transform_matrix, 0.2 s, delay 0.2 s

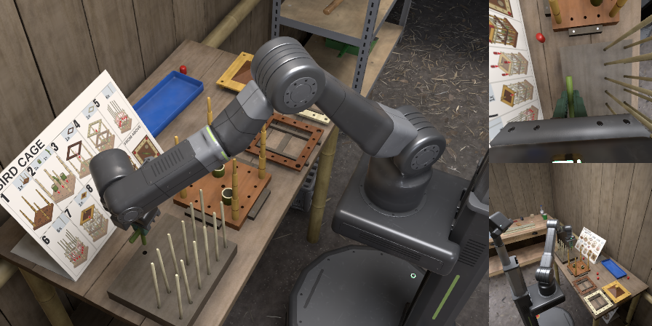R 521 414 96, 0 -17 -99, -100 2 -1, 11. Base. Camera 10 929 1081, 30 -60 -75, -89 -45 0
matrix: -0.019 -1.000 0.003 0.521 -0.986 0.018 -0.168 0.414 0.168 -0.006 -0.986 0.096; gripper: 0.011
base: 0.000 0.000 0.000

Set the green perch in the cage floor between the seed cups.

matrix: -0.221 -0.975 -0.037 0.505 -0.960 0.224 -0.167 0.343 0.171 -0.001 -0.985 0.142; gripper: 0.000
